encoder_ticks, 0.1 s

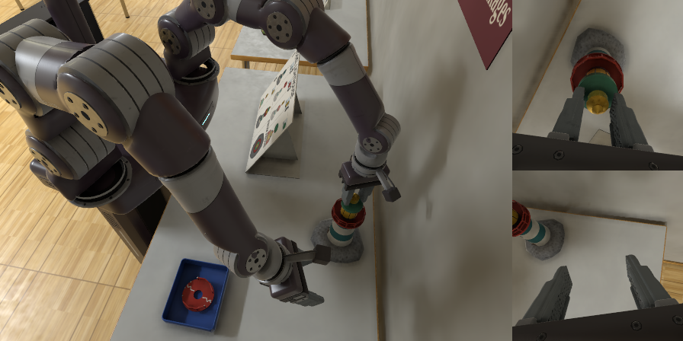R joints 8 15 53 90 104 21 40, 496 -173 284, 47 29 -83, 52 -85 0, 68. L joints -12 47 31 59 0 43 136, 537 89 235, -1 0 -100, -83 -56 0, 34. Torso joints 846. Base. Camera 501 -413 917, -26 56 -78, 92 39 -3
2142,2215,2653,3078,3230,2291,2506,68,1912,2582,2403,2724,2045,2534,3596,34,846,0,0,2048

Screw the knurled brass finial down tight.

2142,2215,2653,3078,3230,2291,2506,68,1911,2583,2402,2723,2044,2536,3591,18,846,0,0,2048
